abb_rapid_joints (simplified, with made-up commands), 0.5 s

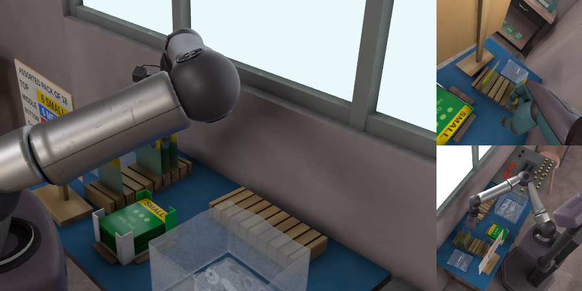R joints 20 67 81 92 -49 66 -41, 444 261 150, -1 -26 -96, -28 93 -25, 14, tips 15 26 124, 15 68 125, 6 43 74, -10 40 66, -21 39 60. Torso joints 683. Base. Camera 51 -711 707, 43 77 -48, 87 -49 1
MoveAbsJ [19.6,67.4,81.1,92.0,-49.2,66.3,-41.3], v10, fine, tool0;
g_MoveTo 14.2;
Set_thumb [15.3,26.2,124.2];
Set_index [15.4,67.8,125.2];
Set_middle [6.3,43.1,74.3];
Set_ring [-10.2,40.3,65.9];
Set_little [-21.5,39.0,59.7];
Set_torso [682.7];
Set_base [0.0,0.0,0.0];

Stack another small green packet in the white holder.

MoveAbsJ [11.0,73.2,83.9,79.8,-48.4,80.2,-65.0], v100, fine, tool0;
g_MoveTo 14.3;
Set_thumb [15.5,26.9,124.1];
Set_index [14.8,66.9,125.4];
Set_middle [6.2,43.3,74.2];
Set_ring [-10.3,40.3,65.4];
Set_little [-21.1,39.2,59.5];
